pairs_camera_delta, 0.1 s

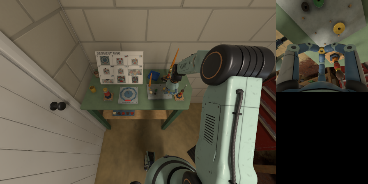R 259 4 783, 0 57 82, 91 -35 24, 15, tips 0 -16 132, 13 8 132, -14 7 132. Base. Camera 713, 0 -58 -82

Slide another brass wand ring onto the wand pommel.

position x=+14 y=-28 z=-41 rotation rx=-0.2 ry=+0.0 rz=+0.0 grip=-15 thumb thumb_x=+0 thumb_y=+2 thumb_z=-1 index index_x=-4 index_y=-3 index_z=-2 middle middle_x=+4 middle_y=-1 middle_z=-2
